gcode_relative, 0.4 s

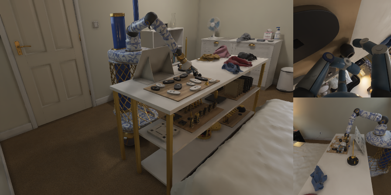R 574 234 782, 30 52 -80, 41 69 60, 48, tips 0 28 102, 30 17 147, -30 17 147. Base. Camera 1458 -1053 1249, -70 59 -40, 66 75 -5

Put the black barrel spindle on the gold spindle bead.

G91 G1 X0.0 Y0.0 Z0.0 A0.0 B0.0 C0.0 S37.3
M100 (index) -7.0 -4.1 1.0
M100 (middle) 7.0 -4.0 0.9
